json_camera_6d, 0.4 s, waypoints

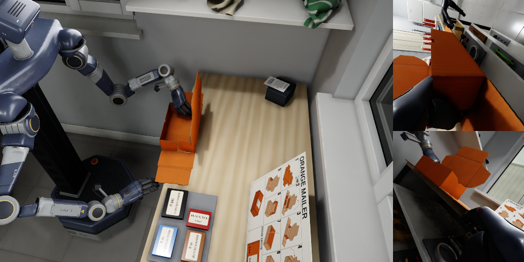R -215 255 1267, 54 21 81, 62 -75 -22, 88, tips 15 -5 124, 21 98 126, 4 99 126, -12 99 122, -27 95 107. L -37 -90 1458, 65 56 51, 11 -74 66, 0, tips 13 -42 123, 20 -54 125, 5 -55 125, -12 -55 121, -27 -57 109. Base. Camera 1872, -1 -65 -76
{"right": {"position": [-0.215, 0.255, 1.267], "rotation": [-0.563, -0.628, 0.537, 0.624, -0.749, -0.222], "gripper": 0.088, "thumb": [0.015, -0.005, 0.124], "index": [0.021, 0.098, 0.126], "middle": [0.004, 0.099, 0.126], "ring": [-0.012, 0.099, 0.122], "little": [-0.027, 0.095, 0.107]}, "left": {"position": [-0.037, -0.090, 1.458], "rotation": [-0.752, 0.374, 0.543, 0.112, -0.739, 0.665], "gripper": 0.000, "thumb": [0.013, -0.042, 0.123], "index": [0.020, -0.054, 0.125], "middle": [0.005, -0.055, 0.125], "ring": [-0.012, -0.055, 0.121], "little": [-0.027, -0.057, 0.109]}, "base": [0.000, 0.000, 0.000]}

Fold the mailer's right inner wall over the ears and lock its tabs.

{"right": {"position": [-0.214, 0.257, 1.267], "rotation": [-0.561, -0.631, 0.536, 0.628, -0.746, -0.222], "gripper": 0.088, "thumb": [0.015, -0.004, 0.124], "index": [0.021, 0.098, 0.126], "middle": [0.004, 0.098, 0.126], "ring": [-0.012, 0.099, 0.122], "little": [-0.028, 0.098, 0.105]}, "left": {"position": [-0.039, -0.081, 1.470], "rotation": [-0.755, 0.365, 0.544, 0.118, -0.741, 0.661], "gripper": 0.000, "thumb": [0.019, -0.073, 0.106], "index": [0.019, -0.036, 0.117], "middle": [0.004, -0.047, 0.121], "ring": [-0.012, -0.051, 0.120], "little": [-0.027, -0.055, 0.109]}, "base": [0.000, 0.000, 0.000]}
